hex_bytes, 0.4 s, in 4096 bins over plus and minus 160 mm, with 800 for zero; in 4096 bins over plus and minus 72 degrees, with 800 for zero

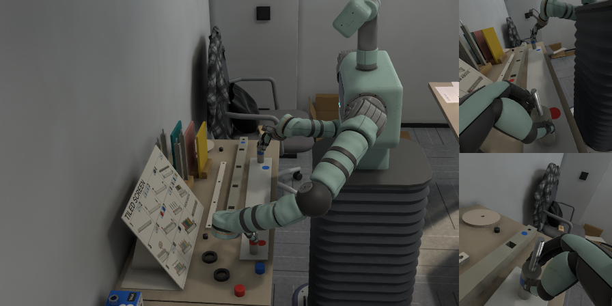R 80 1072 1924, -53 85 -1, -1 1 100, 20, tips 7 23 103, 21 54 105, 4 57 106. L 27 1076 1357, 51 85 12, 22 1 -97, 20, tips 18 -21 105, 19 -55 105, 3 -54 104. Base. Camera 1146, -2 49 87, 100 4 0

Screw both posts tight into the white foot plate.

800800800800800800ED88187F97FE8008008008008008008067FE803800800800E7B8179F18F58206BF88D7ED75B839800800800
